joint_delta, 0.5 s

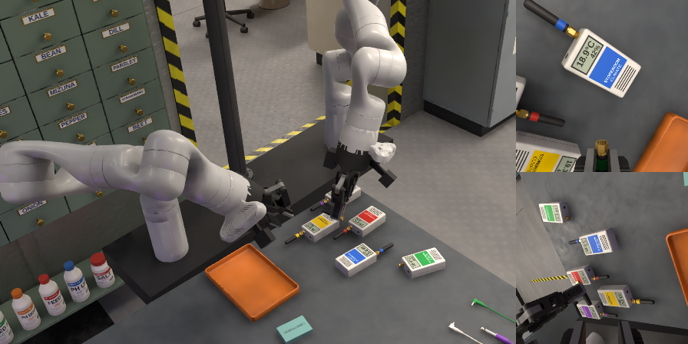R joints -60 56 -98 78 21 85 128, 500 -302 216, 0 66 -75, -42 -68 -60, 24. L joints 35 35 -6 69 -16 63 -57, 487 -124 116, -1 -38 -92, 40 -85 35, 8. Camera 1182 -837 971, -65 47 -60, 65 76 -10

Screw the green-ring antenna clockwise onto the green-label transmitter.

R509513521563468408428500 L495475557538397482218492
